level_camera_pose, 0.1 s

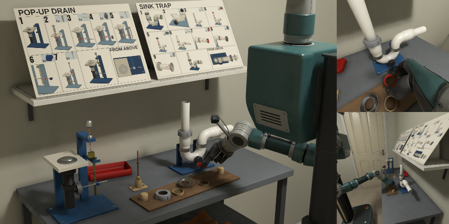R 133 689 1630, -63 77 2, 17 11 98, 22, tips 15 22 124, 15 74 126, 7 43 70, -10 40 63, -22 39 57. Base. Camera 757, 0 29 96, 100 0 0
R533672657437577502517511598022t500500500i500500500m500500500r500500500l500500500 B500500500

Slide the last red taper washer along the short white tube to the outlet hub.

R546670663423563491519536591007t500503499i500497500m500500501
